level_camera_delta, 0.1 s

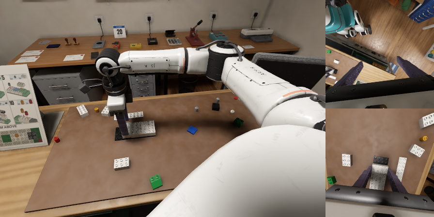R -144 452 390, 0 100 1, -15 -1 99, 60. L -454 97 -147, 0 100 0, -73 0 -68, 128. Base. Head -43 43. Camera 1372, 0 68 73, 100 0 0

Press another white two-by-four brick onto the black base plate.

R500500500500500500478
